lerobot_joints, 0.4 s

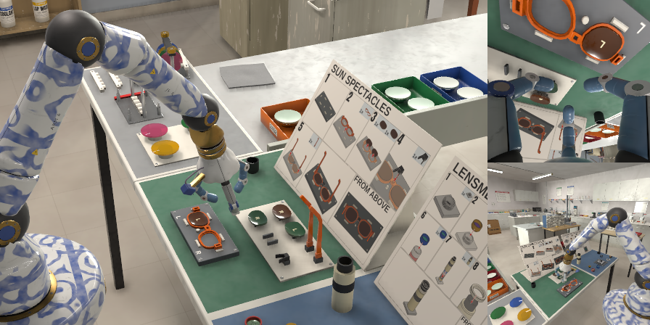R joints -15 28 2 111 -1 26 -70, 532 142 60, 24 8 -97, 3 100 9, 47, tips 0 -32 134, 27 16 133, -27 16 133. Torso joints 541. Base. Camera 96 -1145 1033, 29 79 -54, 94 -35 -1
{"j1.pos": -14.9, "j2.pos": 27.7, "j3.pos": 2.0, "j4.pos": 111.2, "j5.pos": -1.3, "j6.pos": 26.2, "j7.pos": -70.0, "grip.pos": 33, "thumb_x.pos": 0.0, "thumb_y.pos": -31.7, "thumb_z.pos": 133.6, "index_x.pos": 27.2, "index_y.pos": 15.9, "index_z.pos": 132.9, "middle_x.pos": -27.4, "middle_y.pos": 15.6, "middle_z.pos": 132.7, "t1.pos": 541.2, "forward.pos": 0.0, "left.pos": 0.0, "turn_left.pos": 0.0}

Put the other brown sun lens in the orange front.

{"j1.pos": -13.8, "j2.pos": 37.7, "j3.pos": -0.8, "j4.pos": 92.4, "j5.pos": 1.0, "j6.pos": 38.9, "j7.pos": -63.6, "grip.pos": 32, "thumb_x.pos": 0.0, "thumb_y.pos": -30.7, "thumb_z.pos": 132.6, "index_x.pos": 26.9, "index_y.pos": 15.8, "index_z.pos": 132.8, "middle_x.pos": -26.7, "middle_y.pos": 15.7, "middle_z.pos": 132.7, "t1.pos": 541.2, "forward.pos": 0.0, "left.pos": 0.2, "turn_left.pos": 0.0}
